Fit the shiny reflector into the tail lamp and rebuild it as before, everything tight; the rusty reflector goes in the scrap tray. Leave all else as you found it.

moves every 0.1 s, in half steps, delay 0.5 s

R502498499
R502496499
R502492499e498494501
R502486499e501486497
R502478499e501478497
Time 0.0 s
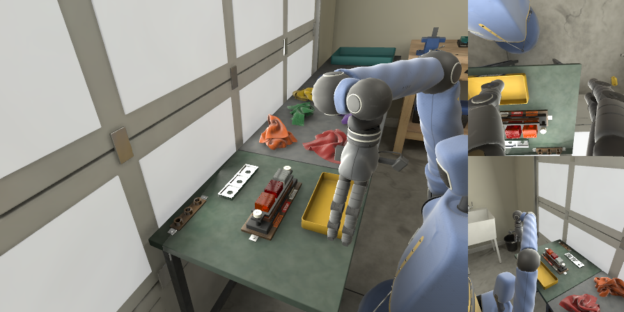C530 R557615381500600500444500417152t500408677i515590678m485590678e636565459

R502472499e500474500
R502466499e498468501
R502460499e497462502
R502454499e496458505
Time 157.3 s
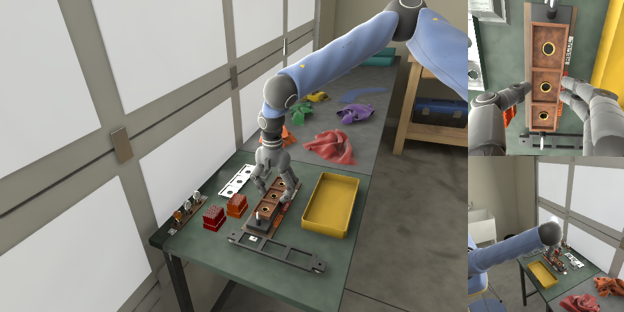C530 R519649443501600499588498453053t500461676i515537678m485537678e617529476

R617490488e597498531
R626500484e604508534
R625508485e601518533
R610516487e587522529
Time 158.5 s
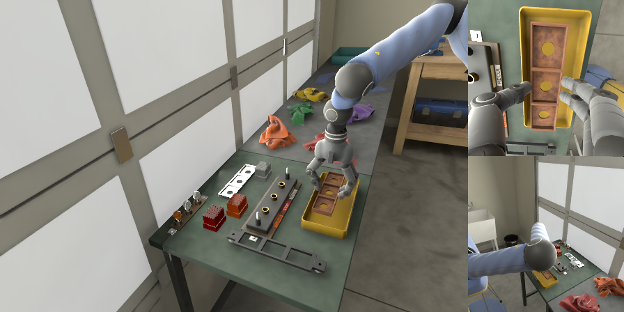C530 R565646438500600499588499453053t500461676i515537678m485537678e656530487

hold
R502508495
R502518492502498499500
R502520495
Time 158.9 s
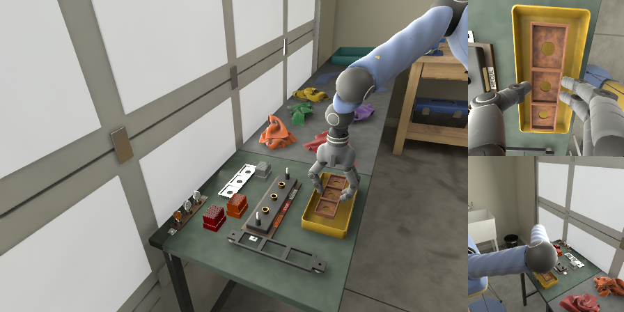C530 R566649438501600499588498453053t500461676i515537678m485537678e656531488

R501514497500498500500
hold
hold
hold
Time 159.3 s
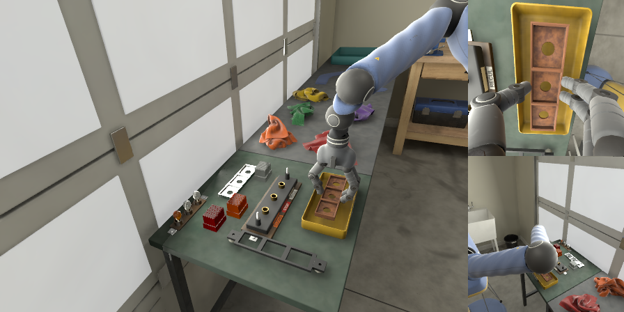C530 R566651438501600499589498454053t500461676i515537678m485537678e656532488

hold
R501498497t500510498i500492498m500492498
R501500497t500503500i500497500m500497500
Rt500499500i500501500m500501500
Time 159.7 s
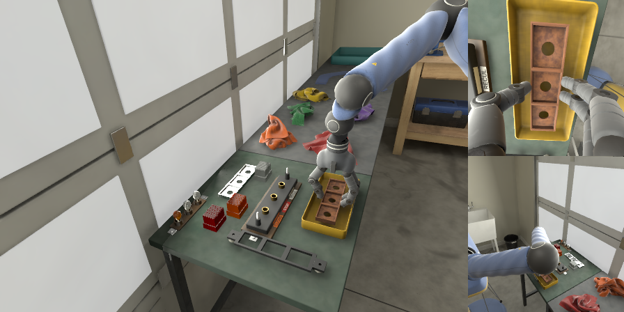C530 R566654438501600499589498455053t500461676i515537678m485537678e654534489

Rt500498500i500502500m500502500
Rt500497500i500503500m500503500
R501494497
R501486497t500499500i500502500m500502500
R499476498
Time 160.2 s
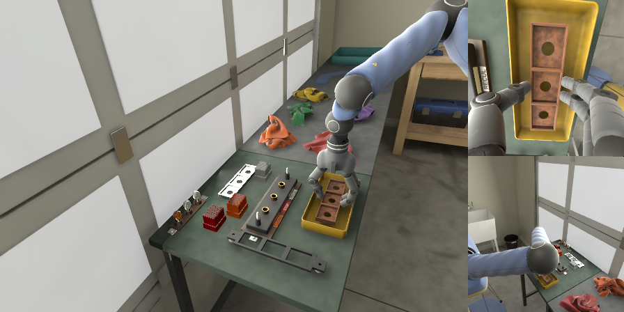C530 R566654438501600499589498455054t500460677i515537678m485537678e654534489

R499474498i500501500m500501500
R501476497e509488495
R501482497
R500488496
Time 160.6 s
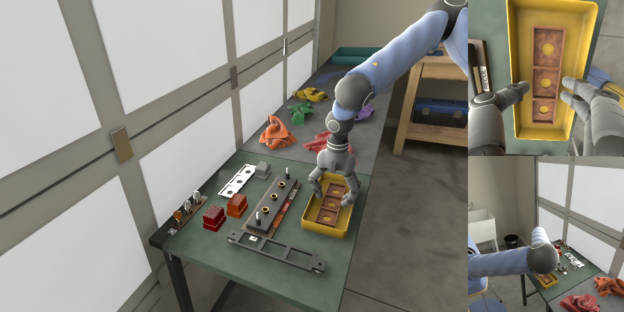C530 R566653438501600499589498455060t500458677i515540678m485540678e654534489

R501494497
hold
hold
hold
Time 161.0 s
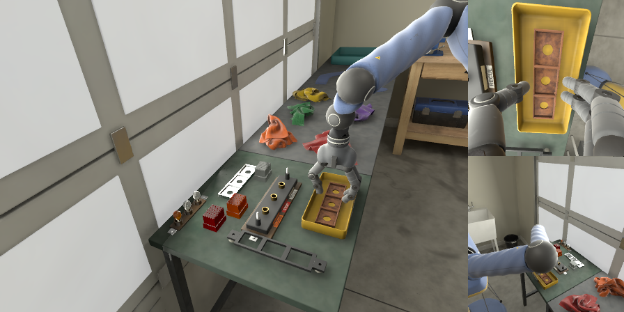C530 R566649438501600499589498455061t500458677i515541678m485541678e656531488

R487486505t500492500i500508500m500508500
R469476515t500490500i500510500m500510500
R439476530
R412482544500502500500e446492489
R394488557e429492484
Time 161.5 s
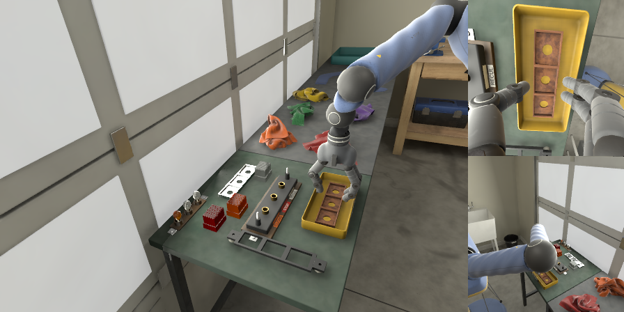C530 R566648438501600499589498455061t500458677i515541678m485541678e656530487

R387492561503502501500e422498484
R385496562e417506482
R384498563e413508480
R384502563501502502500e409512477
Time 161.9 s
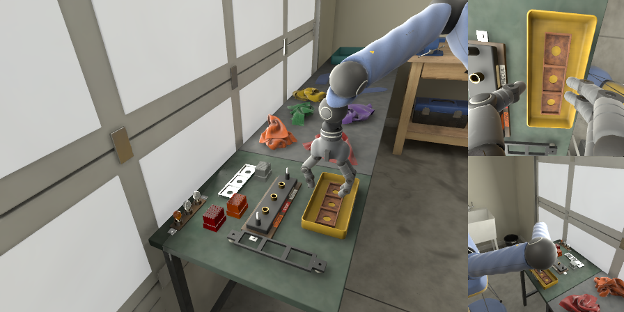C530 R559645441501600499589498455077t500449677i515549678m485549678e653529486

R384506563e407516474
R384510563504502503500e403522469
R385514560504502503500e399528467
R397518553e406530468
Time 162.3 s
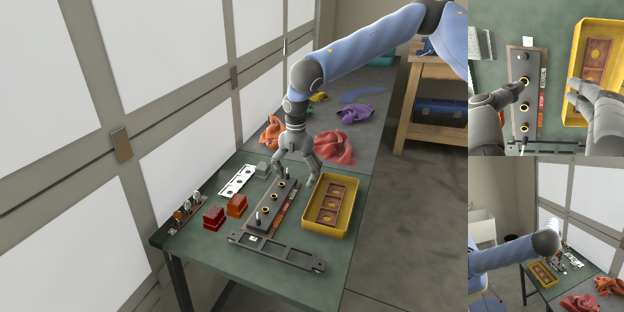C530 R536643455502600499589497454080t500448677i515550678m485550678e636528482

R413522546502502503500e417534471
R441524530
R469522518
R490518506
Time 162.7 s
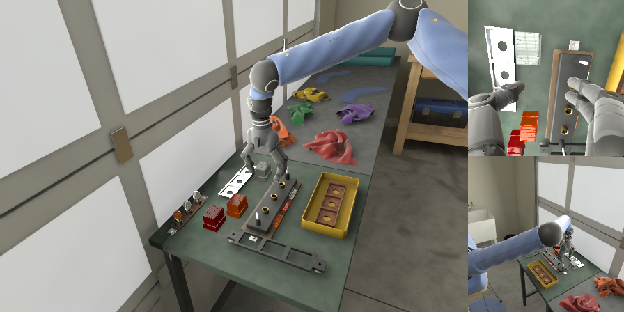C530 R511645469502600498588497453080t500448677i515550678m485550678e615530476

R498512501
hold
hold
hold
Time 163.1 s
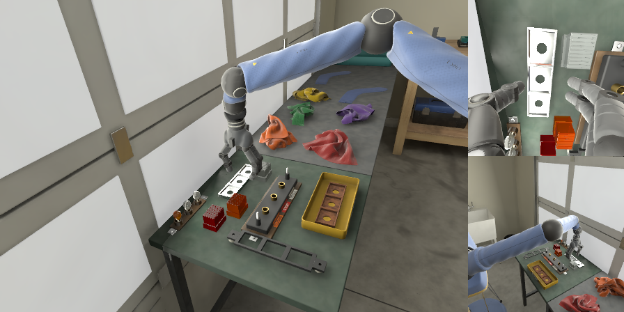C530 R492650479502600498587498452080t500448677i515550678m485550678e598536469

R498508497t500505500i500495500m500495500
R496518497502502499500
R499522498t500505500i500495500m500495500
R501518497t500505500i500495500m500495500
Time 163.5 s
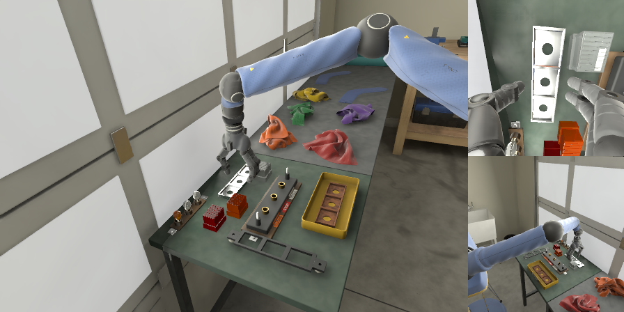C530 R490653480501600499587499452080t500448677i515550678m485550678e596538469

R502512499t500505500i500495500m500495500
R502506499t500505500i500495500m500495500
R501500497t500505500i500495500m500495500
Rt500505500i500495500m500495500
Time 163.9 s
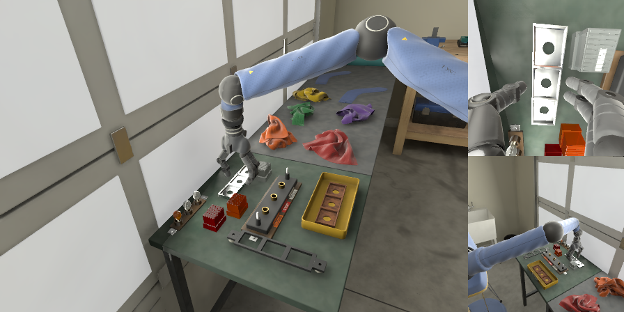C530 R490656480501600499587499451072t500452677i515547678m485547678e595539469

Rt500505500i500495500m500495500
Rt500505500i500495500m500495500
Rt500501500i500499500m500499500
Rt500506499i500496499m500496499
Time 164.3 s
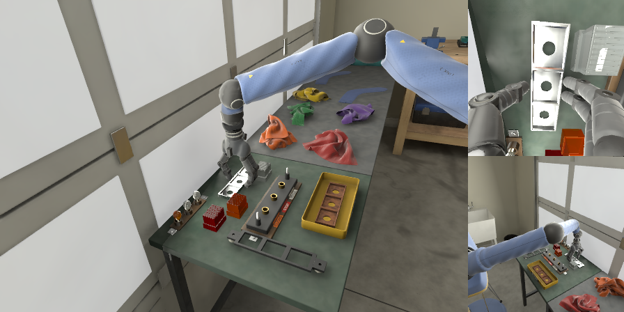C530 R490659480501600500587499451062t500457677i515541678m485541678e595541470

Rt500511497i500492498m500493498
R501496497t500514497i500490498m500490498
R503478496i500490498
R505456493t500514497i500489498m500490498
R517428477
R534414454
R554422429500498500500e550450504
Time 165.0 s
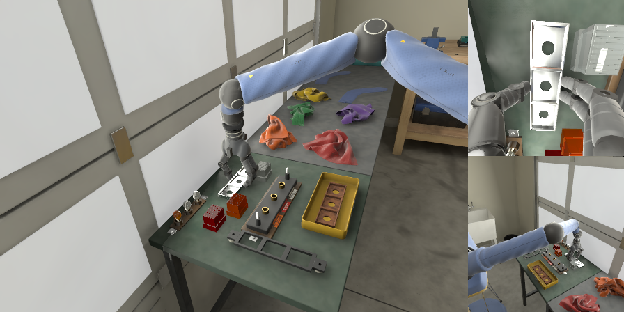C530 R490659480501600500587499451053t500461676i515537678m485537678e595541470

R570442408e558456509
R579466396e559472515
R580488393499498498500e552486519
R573510402e538500520
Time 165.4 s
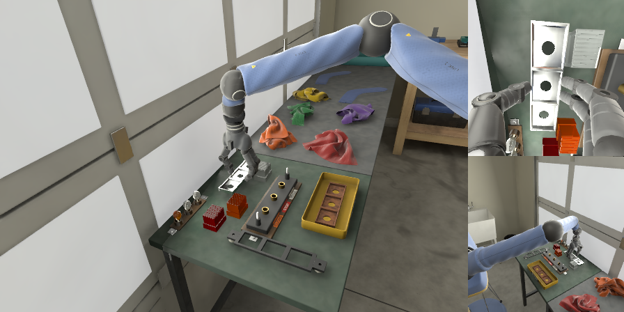C530 R492649477501600500587499451053t500462676i515537678m485537678e598537470

R562526418e524510519
R538534445
R518532471
R507524487
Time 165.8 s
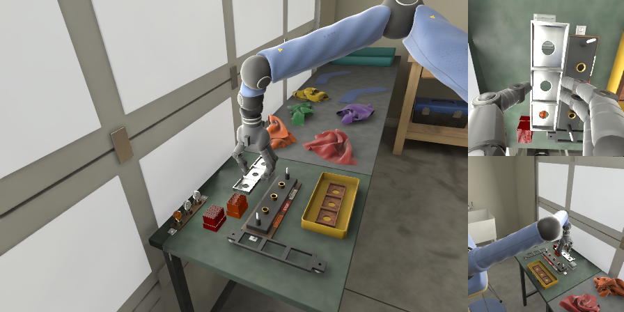C530 R507638458500600501587500452053t500462676i515537678m485537678e611527472

R503514494
R501504497500498500500
hold
hold
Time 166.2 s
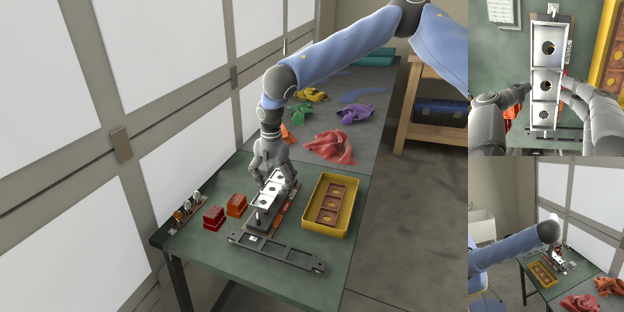C530 R518644443501600501588500452053t500462676i515537678m485537678e618527475

R501498497
R503500496498500501500
R504502495
R503502496
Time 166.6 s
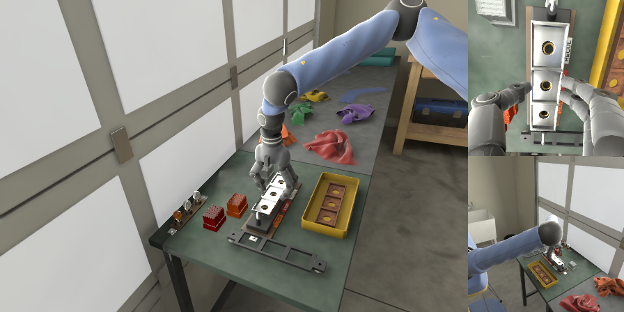C530 R519647443501600500588499453053t500462676i515537678m485537678e617529476

R500500496
R500500496
R503498496
R502498499
hold
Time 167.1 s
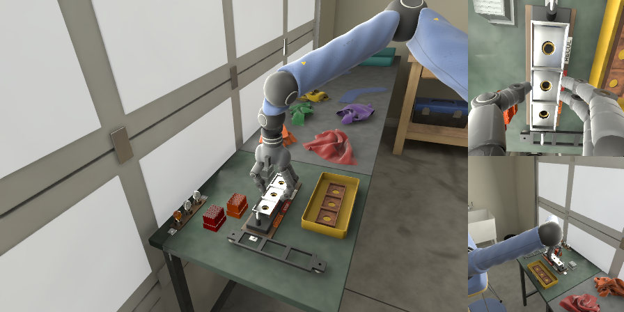C530 R519648443501600499588499453053t500462676i515537678m485537678e618530477

hold
R499498498
R499502498
R501504497
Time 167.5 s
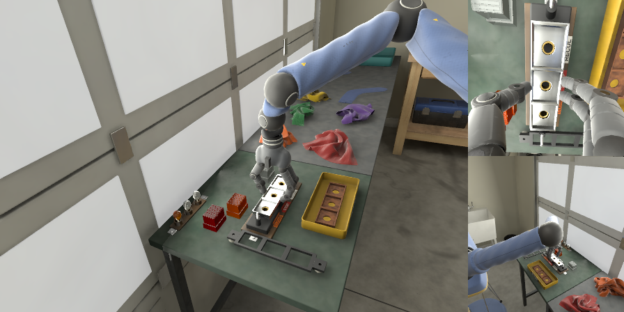C530 R519648442501600499588499453053t500462676i515537678m485537678e618530477

R501506497
R501508497
R501508497
R501506497
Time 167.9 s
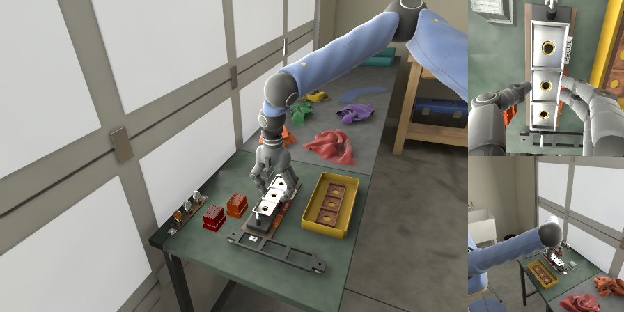C530 R519649443501600499588499453053t500462676i515537678m485537678e617530477

hold
R501500497
hold
hold
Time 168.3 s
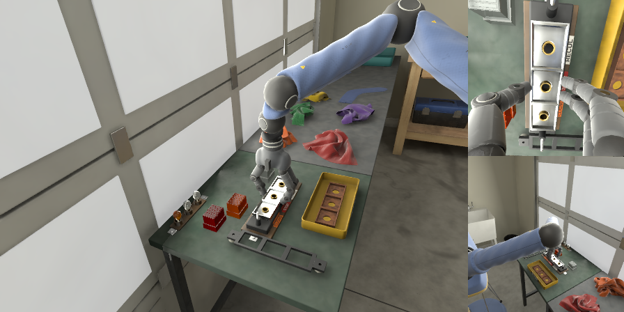C530 R519651443501600499588499453053t500462676i515537678m485537678e617531477

Rt500507499i500494499m500495499
R501498497t500499500i500499500m500499500
Rt500498500i500502500m500501500
Rt500498500i500503500m500503500
Rt500497500i500504500m500504500
R501496497t500497500i500504500m500504500
R501484497m500503500
R501472497i500502500
R499472498t500499500
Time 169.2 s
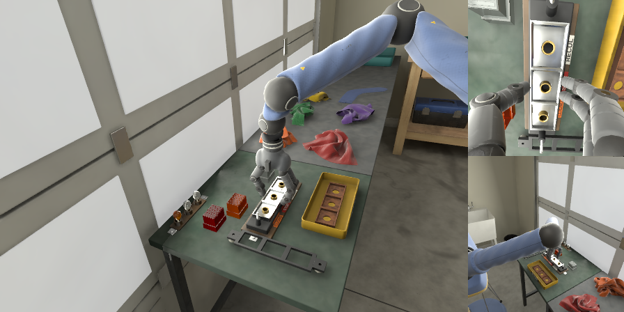C530 R519652443501600499588499453056t500459677i515538678m485538678e617532478

R501480497m500501500
R501488497
hold
hold
